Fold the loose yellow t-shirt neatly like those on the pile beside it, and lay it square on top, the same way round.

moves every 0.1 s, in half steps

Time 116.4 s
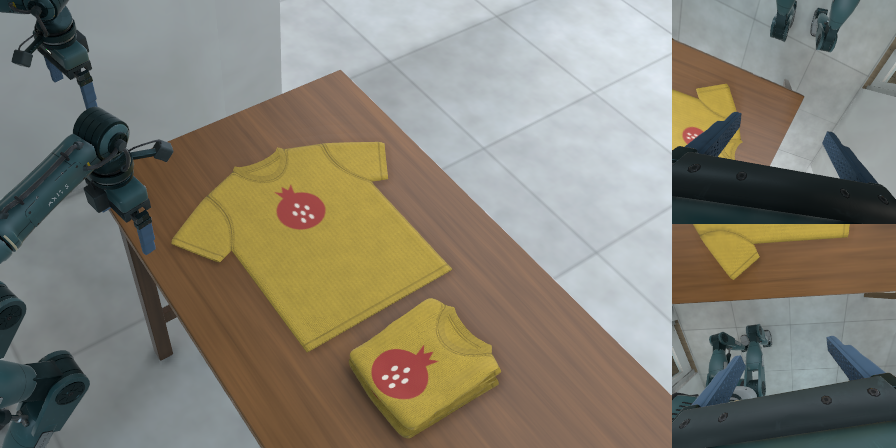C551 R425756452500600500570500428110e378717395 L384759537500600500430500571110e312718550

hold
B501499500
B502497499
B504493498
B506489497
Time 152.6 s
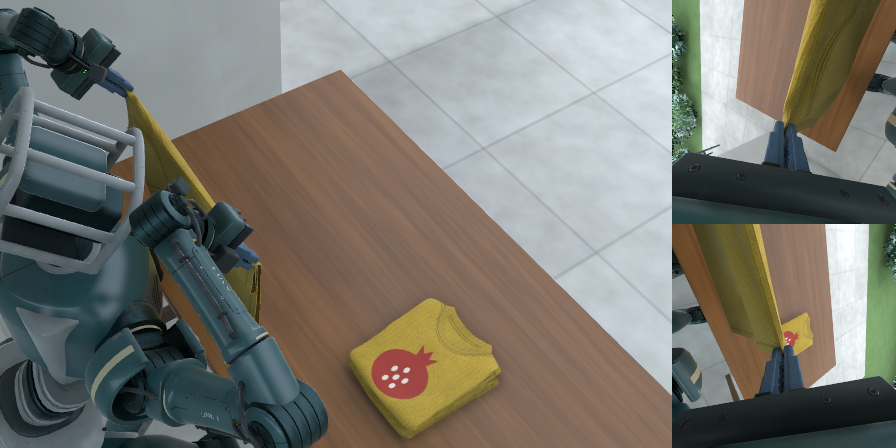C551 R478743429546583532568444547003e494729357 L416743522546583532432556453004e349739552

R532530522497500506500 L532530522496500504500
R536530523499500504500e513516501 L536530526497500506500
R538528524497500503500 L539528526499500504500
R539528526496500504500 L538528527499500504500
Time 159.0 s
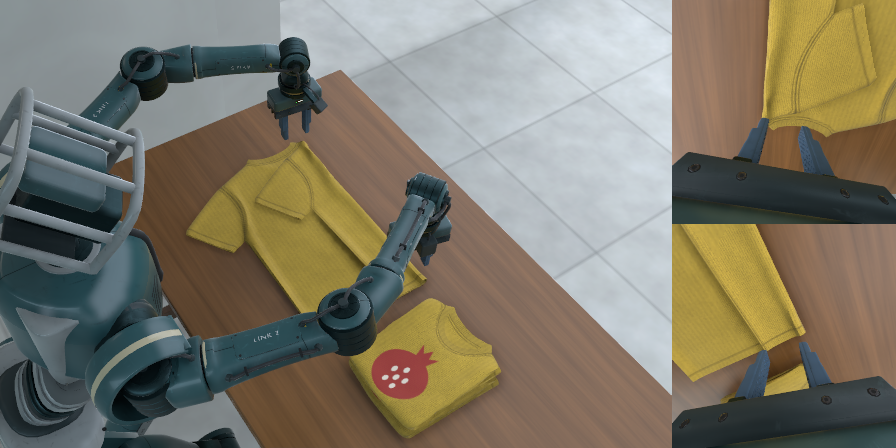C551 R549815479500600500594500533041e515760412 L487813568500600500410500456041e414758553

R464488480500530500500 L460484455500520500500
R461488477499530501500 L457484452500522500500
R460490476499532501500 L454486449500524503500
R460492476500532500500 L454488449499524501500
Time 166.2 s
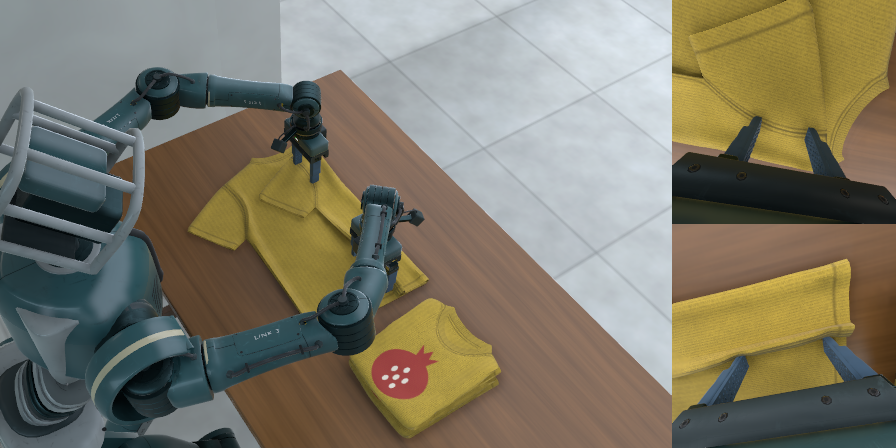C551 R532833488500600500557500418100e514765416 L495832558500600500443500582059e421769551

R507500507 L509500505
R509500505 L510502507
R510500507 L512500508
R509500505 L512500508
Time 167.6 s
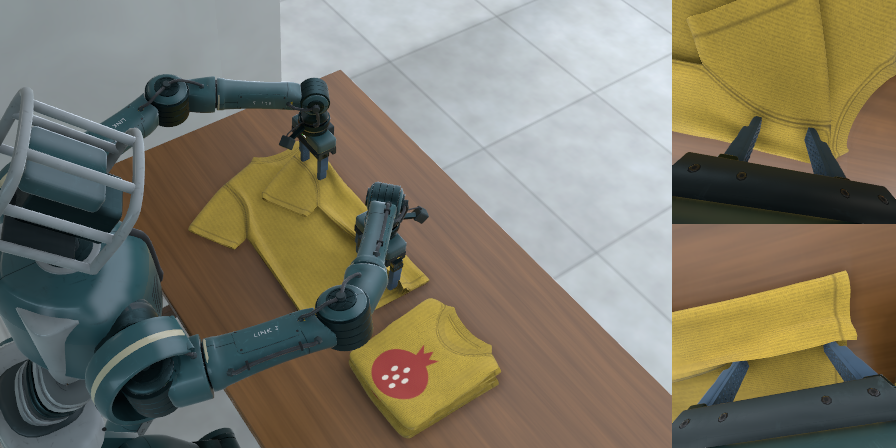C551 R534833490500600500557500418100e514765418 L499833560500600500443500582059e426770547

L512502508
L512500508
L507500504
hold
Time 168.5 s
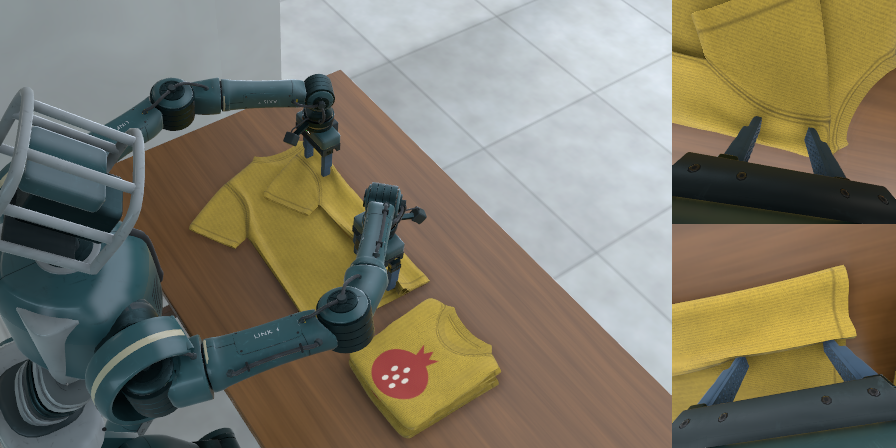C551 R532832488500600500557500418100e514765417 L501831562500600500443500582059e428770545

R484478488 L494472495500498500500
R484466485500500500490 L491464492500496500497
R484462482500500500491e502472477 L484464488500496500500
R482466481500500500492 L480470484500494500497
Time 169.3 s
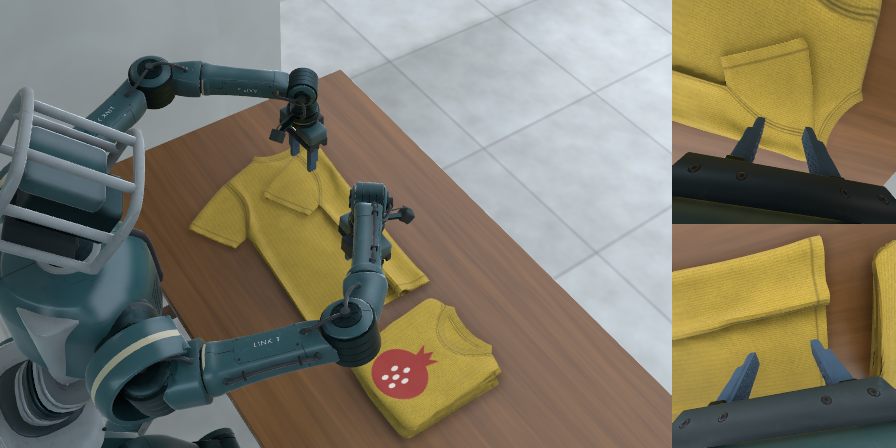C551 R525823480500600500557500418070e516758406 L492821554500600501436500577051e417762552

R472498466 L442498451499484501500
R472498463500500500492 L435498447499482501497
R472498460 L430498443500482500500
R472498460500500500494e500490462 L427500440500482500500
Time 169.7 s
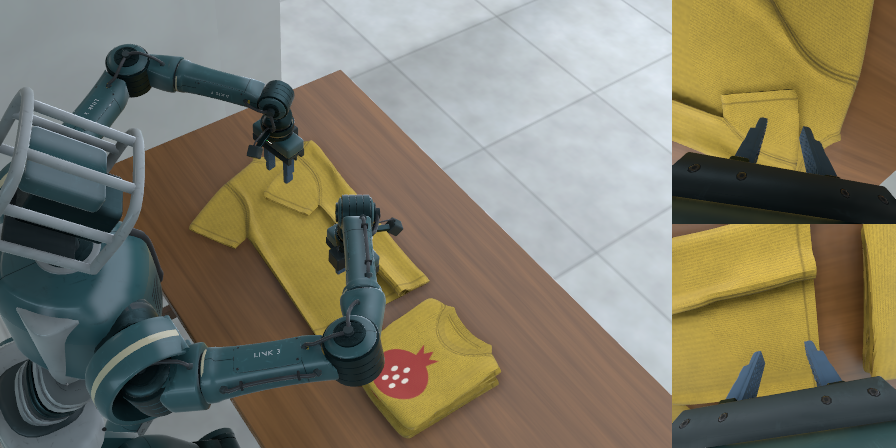C551 R518822472501600500557500418055e517757398 L478821543500600501427500568045e405760558

R472500460e499488463 L426498439499480501500
R470500461499500501494 L427498440499480501495
R472500463 L430500440499482501500e461490510
R475500465499500501497 L433500443499482501500e465492508
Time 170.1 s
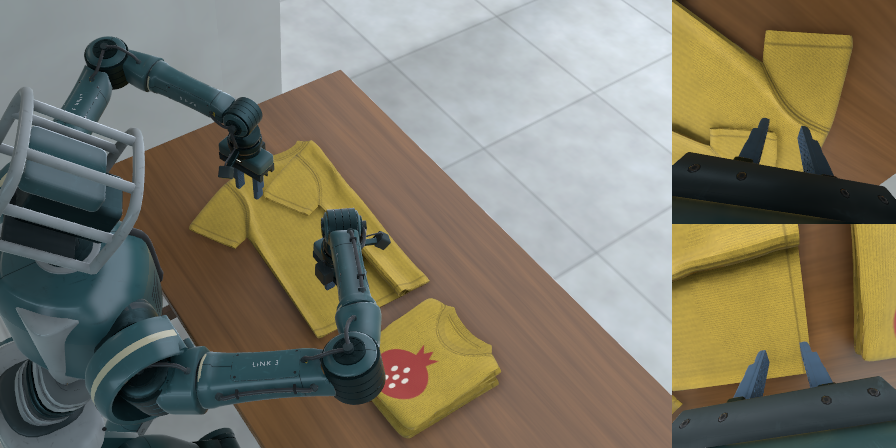C551 R513822465500600500557500418043e516756390 L465821531500600501419500559040e395758561

R476500467 L436500448499484501500e469494507
R476500470500500500500 L442500454500486500500e475494504
R481500474 L451502459500488500500
R484500476 L459502465499490501500
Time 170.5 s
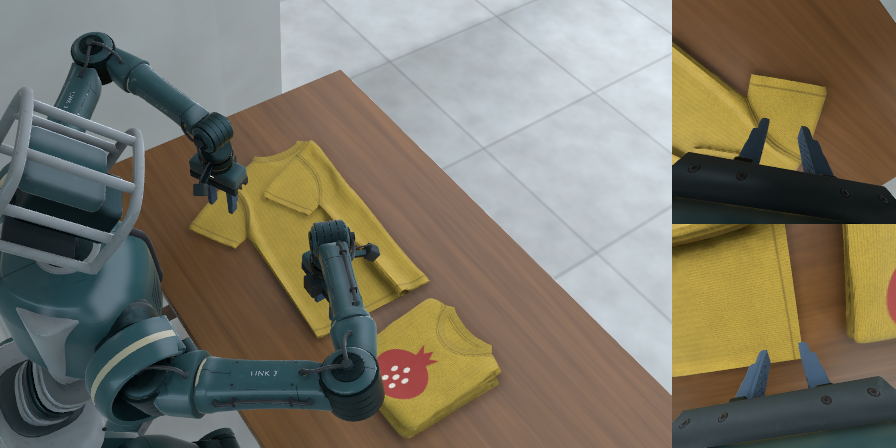C551 R507822457500600500557500418040e516756383 L450821519500600501412500548040e389757562

R485506484 L469508474499492501500
R488514486 L475518480499494501500
R491524489 L481528482500496500500
R490526490 L485532486500496500500
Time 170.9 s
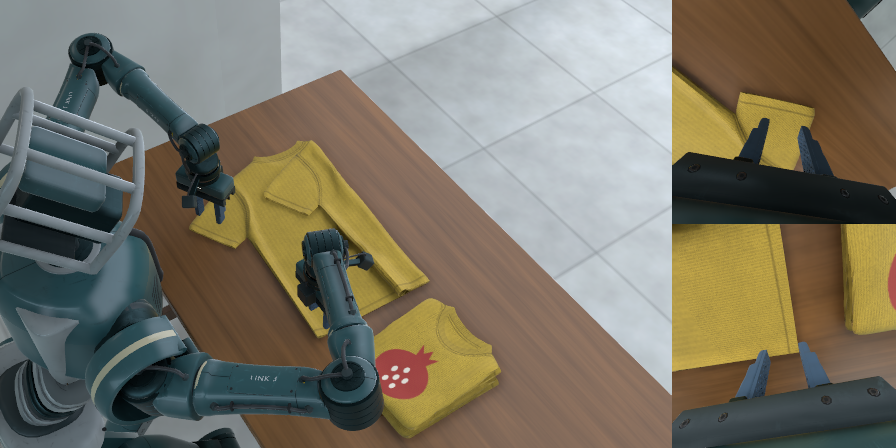C551 R505825454500600500557500418040e516757381 L444824514500600500410500544040e388758563

R494518495 L491522492
hold
hold
hold
R497508503500504500500 L494510503
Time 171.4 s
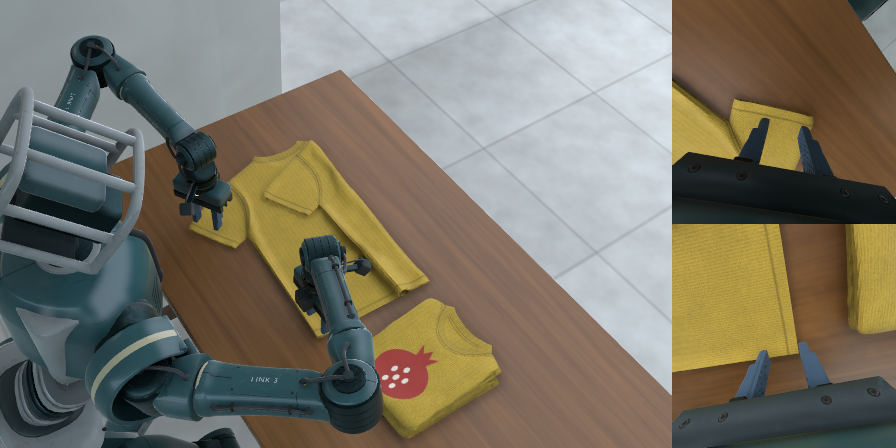C551 R504827453500600500557500418040e516758380 L443827513500600500410500543040e389760563

R496518504500506500500 L487520505500502500500
R496522504500506500500 L487522505
R497520503500504500500 L492520503
R499518501 L496518502
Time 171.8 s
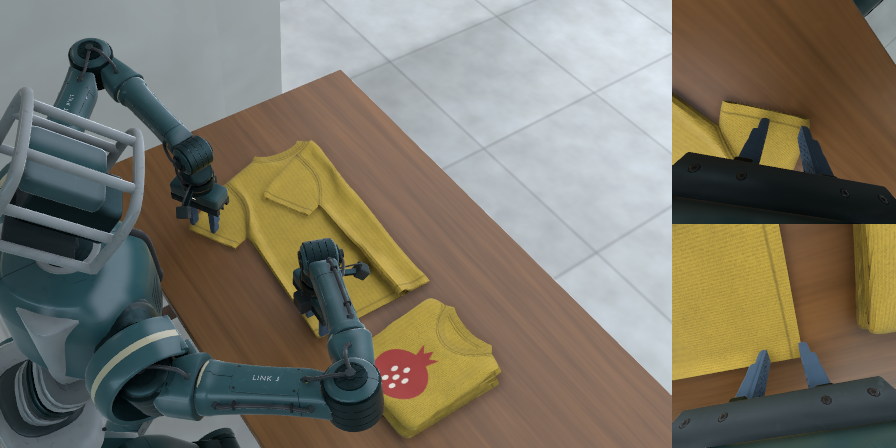C551 R503830454500600500554500416040e516760382 L441830514500600500410500543040e387762564

R500516500 L497516500
R500514500500500500497 L500514500
R500512500 L500512500500500500497
R500508500 L500508500
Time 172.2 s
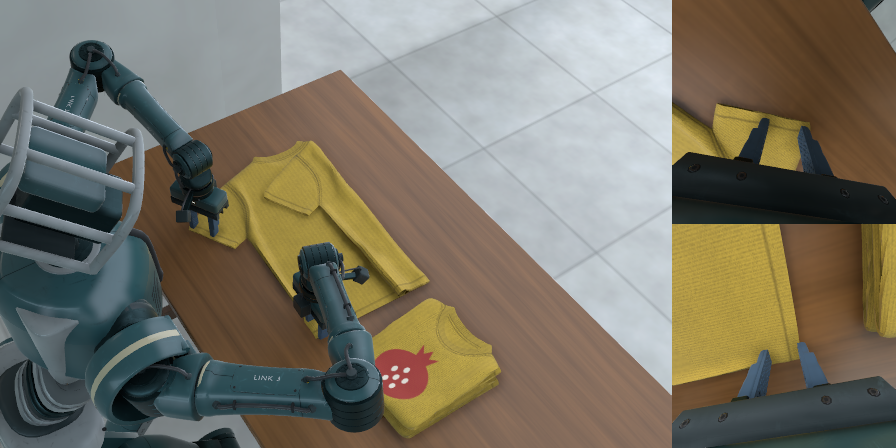C551 R503834454500600500553500415037e517761382 L441833514500600500410500544040e387763564

hold
L500508500500500500496
L500508500500500500509
hold
hold
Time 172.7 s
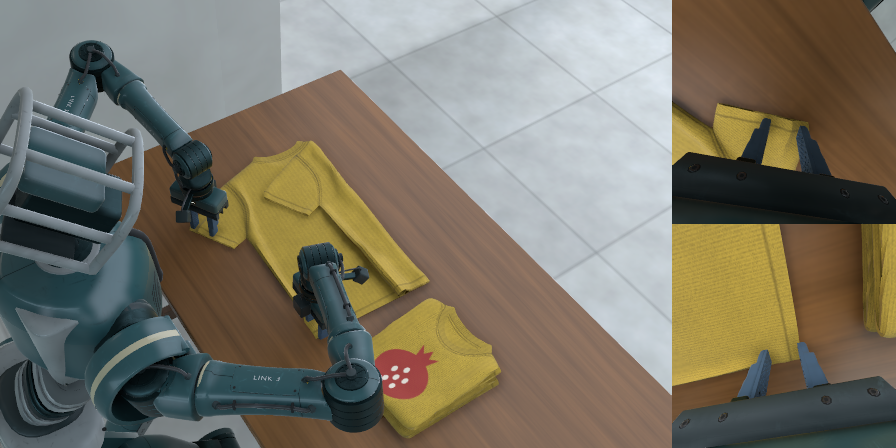C551 R503834454500600500553500415037e517761382 L441833514500600500410500544036e387763564

R499506501500500500497 L503508500500500500497
R497506506500500500491 L504508498500500500492
R497506506 L506508497
R496506504499500501496 L506508497499500501495e510496498
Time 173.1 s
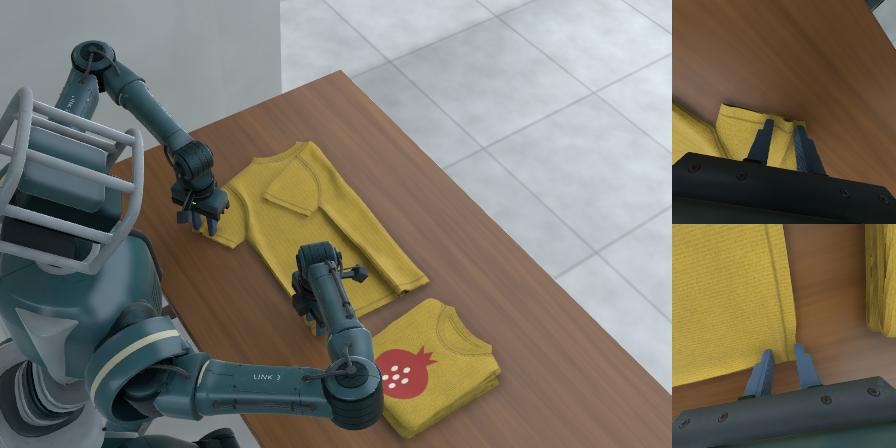C551 R503834455500600500553500415025e517761383 L442833514500600500410500544025e388763564

R496506504 L507508498
R496506504500500500495 L506508497500500500495
R496506504 L506508497
R496506504499500501494 L506508497500500500495
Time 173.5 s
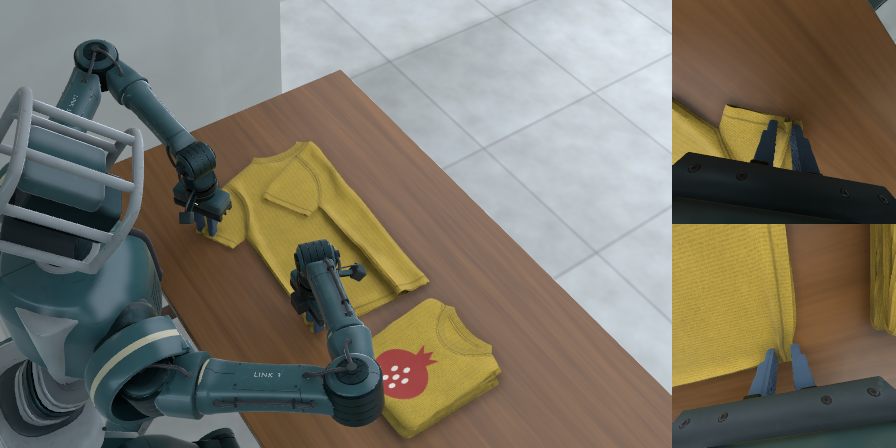C551 R502834456501600500553500415015e517761384 L443833513500600500410500544015e389762563

R497506506 L506508497
R497506506500500500496 L506508497500500500495
R496506504 L507508498
R496506504499500501495 L507508498500500500495
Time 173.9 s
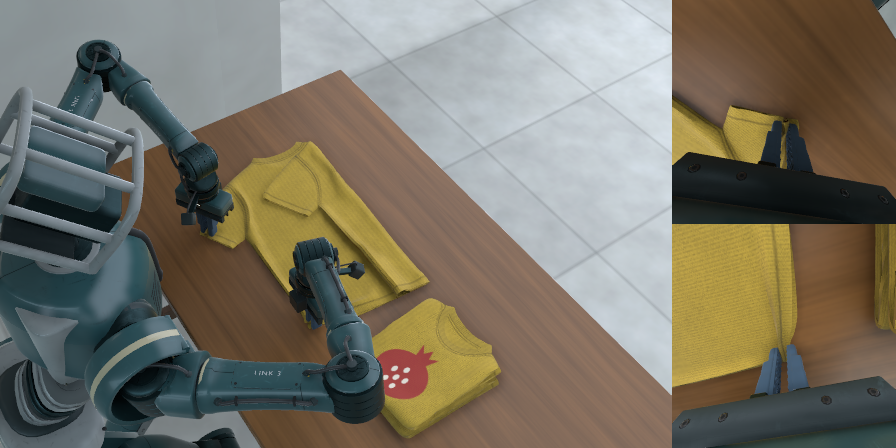C551 R501834457501600500553500415006e517761386 L444833513500600500410500544005e391762563

R496506504499500501495 L506508497
R499506504 L506508497
R497506503
R499504501
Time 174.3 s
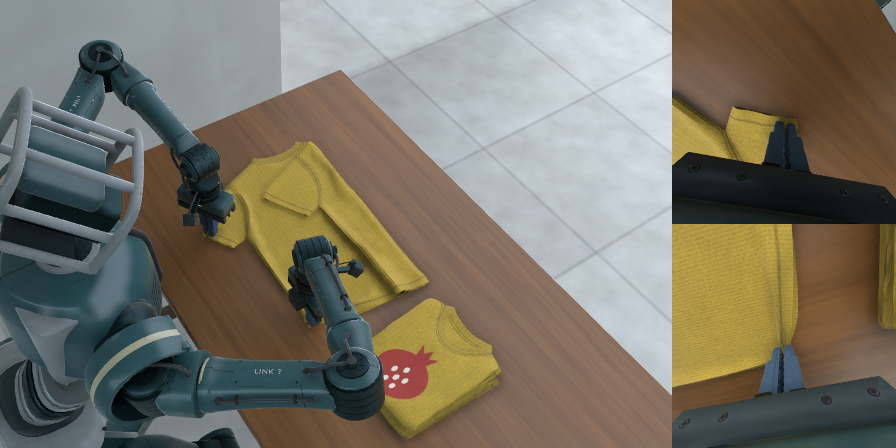C551 R501834458500600500553500415004e517761387 L444833512500600501410500544004e392762563

hold
L501506499
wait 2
R501494501 L506484503499502501500
R503484503499500504500 L510462507499504501500
R504478504 L514450508500506500500
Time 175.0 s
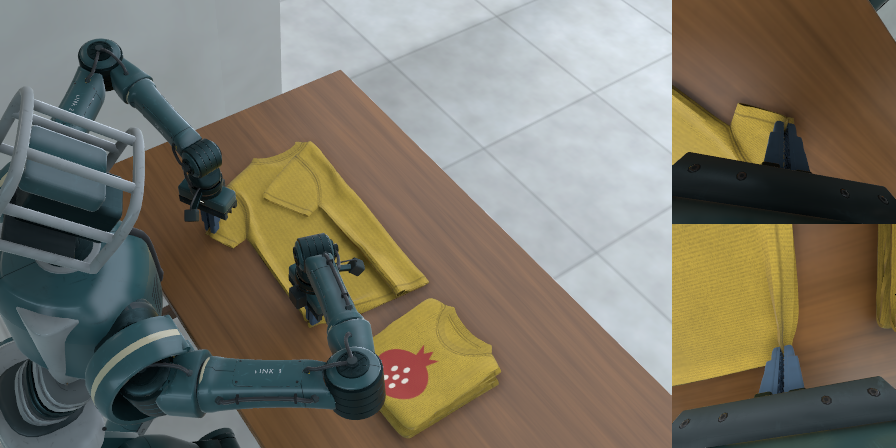C551 R501832458499600499553500415004e517760387 L446830513499600500411500545004e391761563

R506476503499500504500e497484500 L516450509500506500500
R507476504496500504500 L517454511500508500500
R509478505496500504500 L522456512500508500500
R510480507496500507500 L523456513500510500500
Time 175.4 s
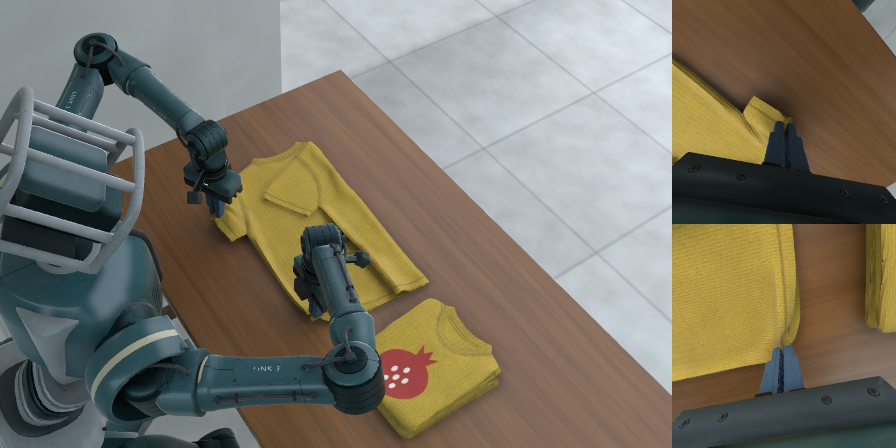C551 R502827459496600497553500415004e517758388 L450820515500600500413500550004e392757562

R513478507496500507500 L526458516499512501500e505478494
R513478509495500509500 L529460519499514501500
R515480511493500510500 L533462520499514501500
R517482511493500510500 L535466521496514502500
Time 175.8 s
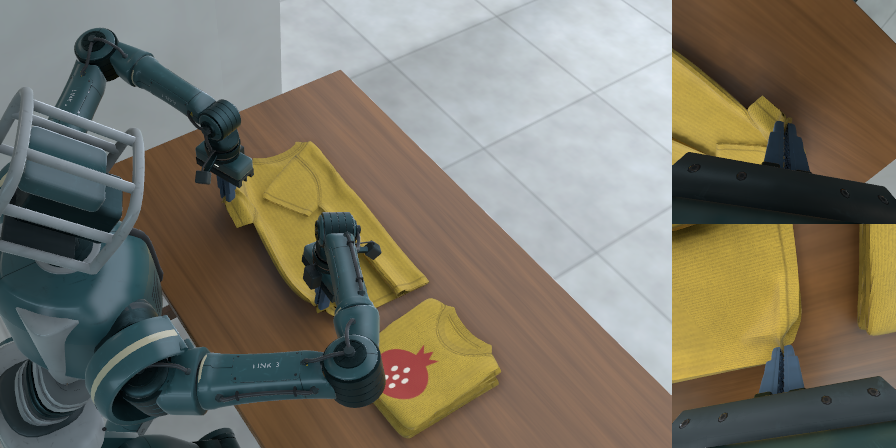C551 R506823461490599493553500415004e517757390 L456811519499600499419500558004e394753560

R519486512493500510500 L536472523496516502500
R519488512493500510500 L538476524497516503500
R519490512493500510500 L540480524497516503500
R519492512495500509500 L542484525497516503500
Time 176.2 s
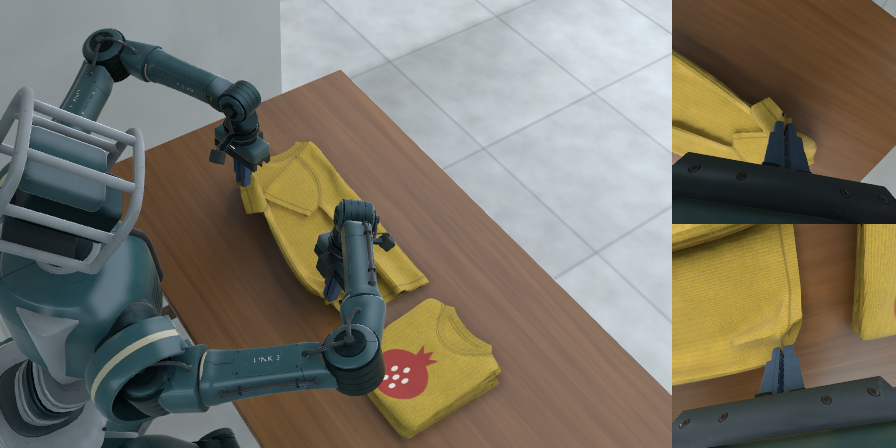C551 R509820463483598489553500415004e517757395 L463806524497600496425500566004e399752559

R519494512495500511500 L542486525497516503500
R519496512495500511500 L543490527497516503500
R519498512493500510500 L543494527497514503500
R519500512493500510500 L543500527497514503500
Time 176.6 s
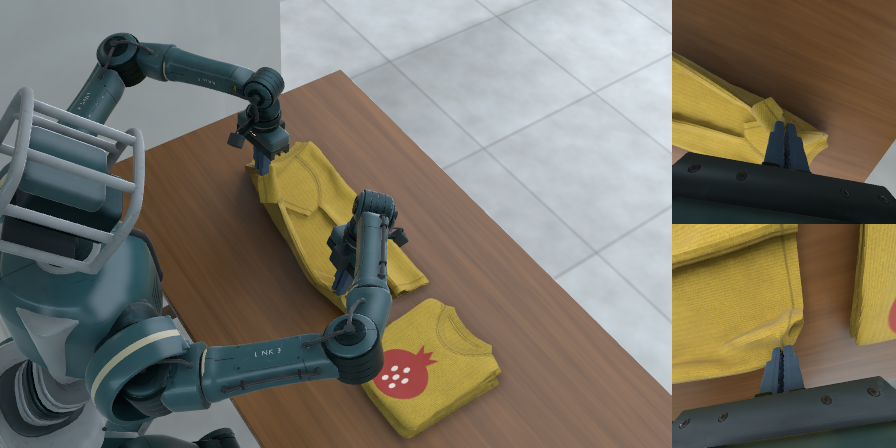C551 R514819466475595484553500415004e517759401 L473803530493600494434500575004e406753556

R519504512493500510500 L543506527497514503500e539500482
R520508513493500510500 L543514524499514504500
R519510512493500510500 L542520525500514503500
R517512511493500510500 L541524527499514501500
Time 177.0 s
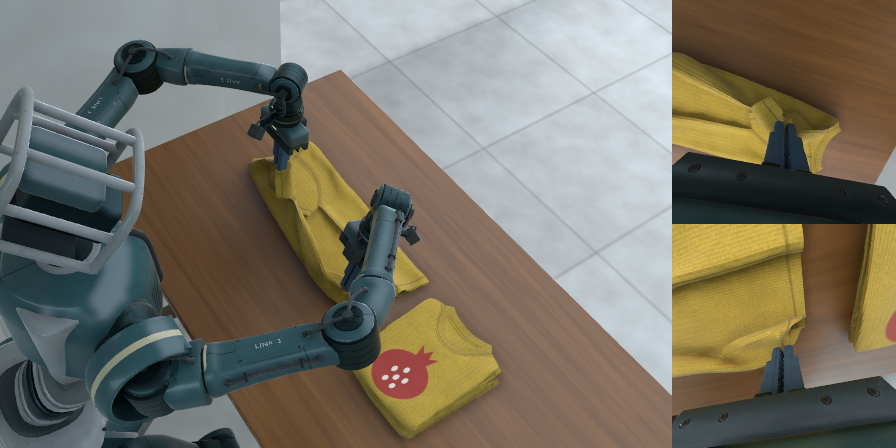C551 R518820469467592479553500415004e516761408 L483805536490599493442500582004e415754552

R517512511493500510500 L539526526497514503500
R515514511495500509500 L538530521497514503500
R513516509495500509500 L538536521500512503500
R514518508495500509500 L535542521500510503500
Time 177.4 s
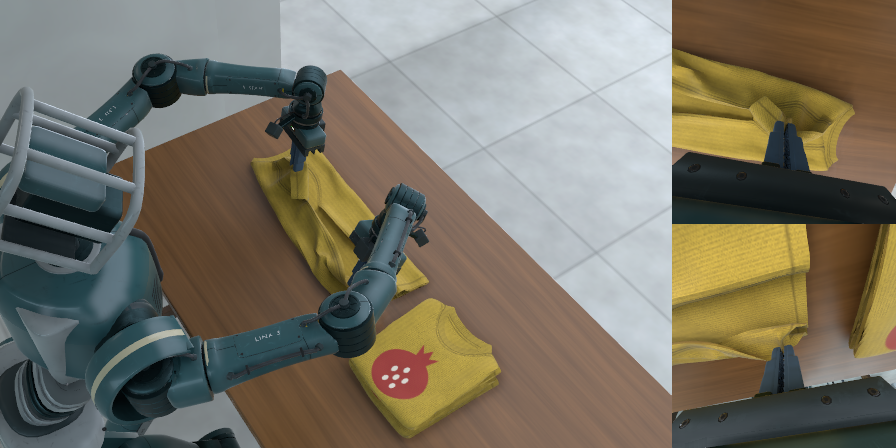C551 R521823471460588475553500415004e514765416 L491812541487599493451500587004e423759547

R514520508496500507500 L533548520499510501500
R512524508496500507500 L533554520499512501500
R509522505496500507500 L529554519499510501500
R506514503 L517536511500506500500
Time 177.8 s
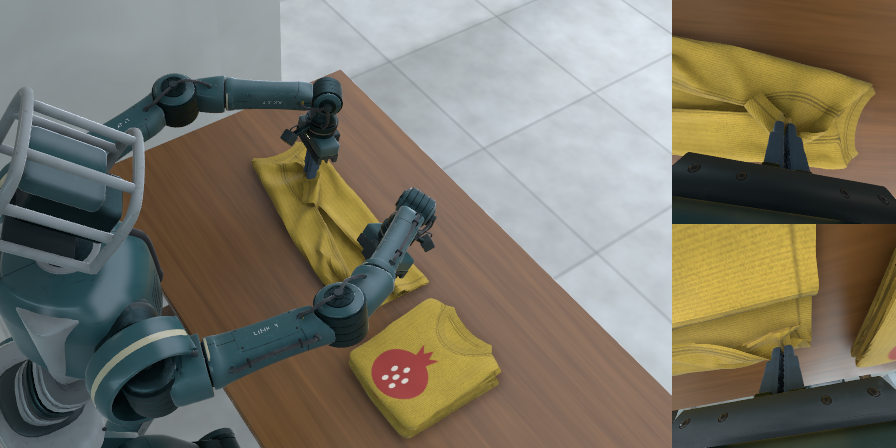C551 R524828472455585472553500415004e512770423 L498823545484598492457500590004e432766541

hold
hold
hold
L500500500500498500500
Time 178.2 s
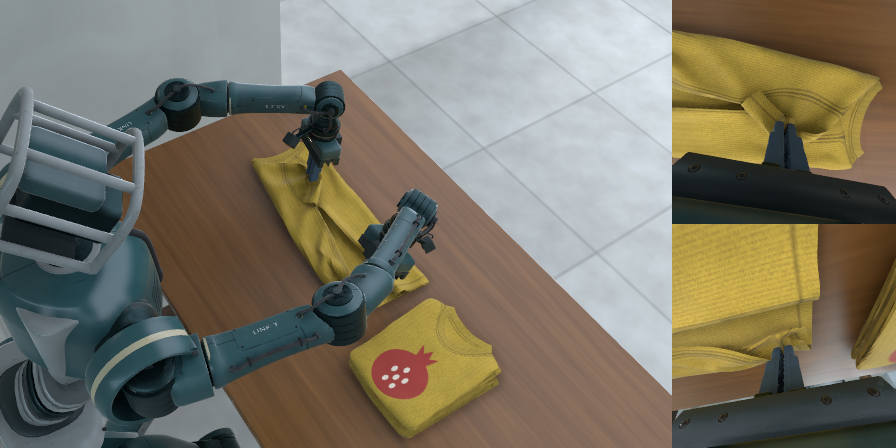C551 R524828473455585472553500415004e512771423 L498824546484599493458500591004e432767540

R500500500498506496500 L496496496501488501500
R500498500494514492500e501486493 L491492495504476501500
R500496500493518490500 L489490495504470501500
R500496500493520490500 L486490495503470500500
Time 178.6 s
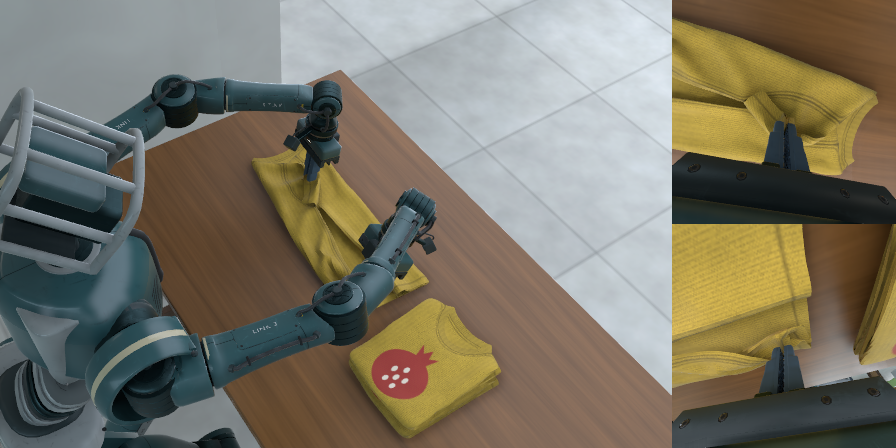C551 R524828473457586473546495411004e512769422 L497823545485599493445498584004e430765542

R501498499494520492500 L486490495503470500500
R501498499494518492500 L487490493504468501500
R500498500493518490500 L489490495504468501500
R500498500491518492500 L487490496503470503500
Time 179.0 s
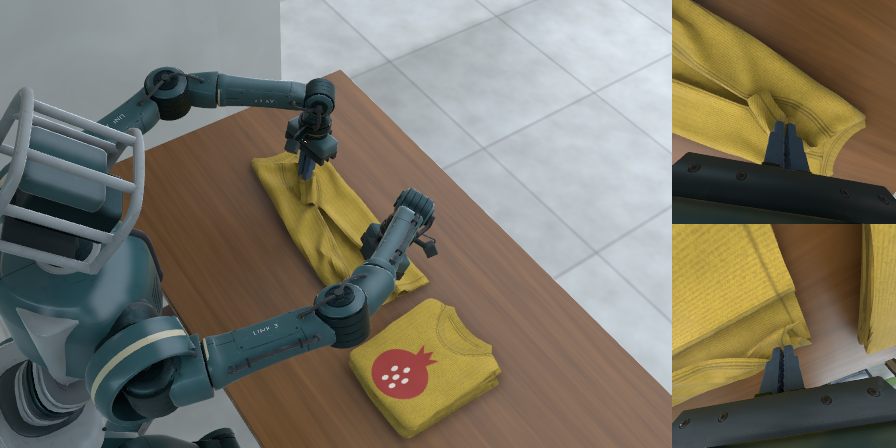C551 R524827472459588474532487406004e513767420 L494821544486599493428495569004e427764546

R500498500491520492500 L487490493503470503500
R500498500490520493500 L487492493503470503500
R500496500490518493500 L489492495503468503500
R500496500490518493500 L489490495503468503500
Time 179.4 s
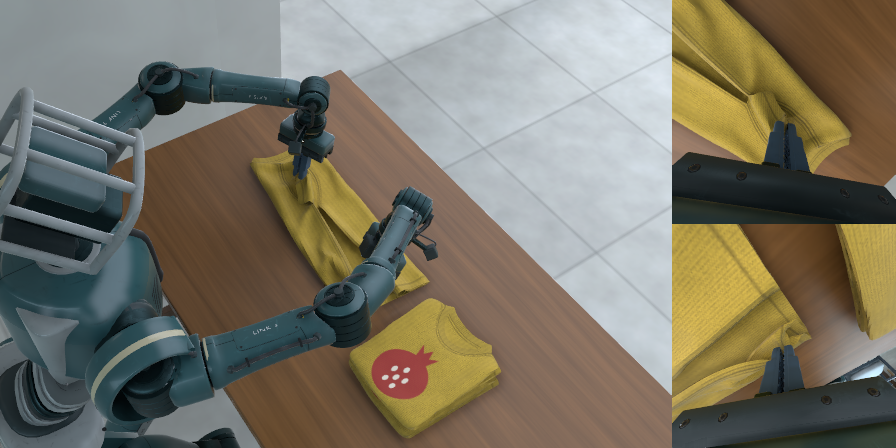C551 R524827472460588474519480404004e513766420 L491819543486599492416493553004e424762548

R501498499490520493500 L487490493503470503500e488486507
R500498500490520496500 L486490495503470503500e488484507
R500498500490520496500 L487490496503470503500
R499498499489520495500 L489490495503470503500
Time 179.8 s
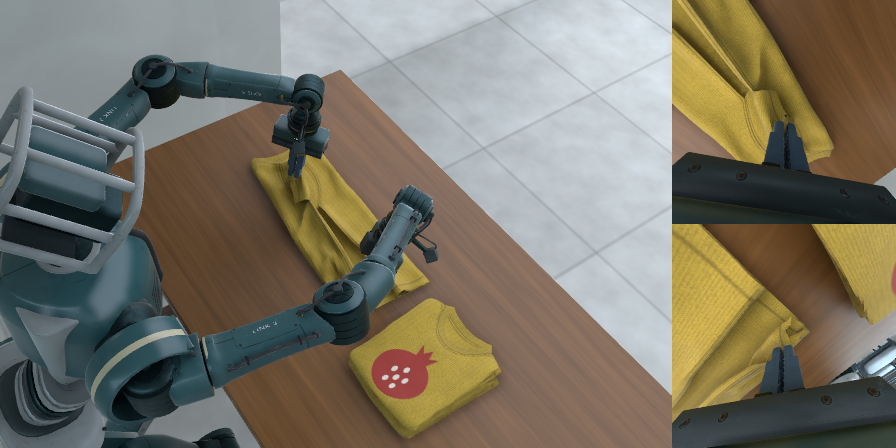C551 R524826472460588473504473404004e513766421 L489817541486599491406490532004e421759549

R499498499489518495500 L487490493502468504500
R500498500489518498500 L487492493502470504500
R500498500493512499500 L493496499503482503500
L499498499501494501500
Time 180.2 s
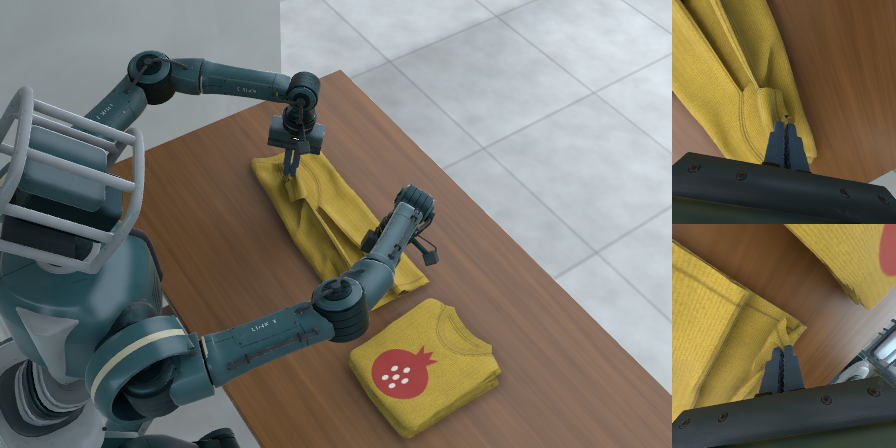C551 R524826472459587472490465407004e512766422 L486815540486598490401487511004e419758550

hold
hold
hold
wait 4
R496498496501498499500 L484500491501502499500
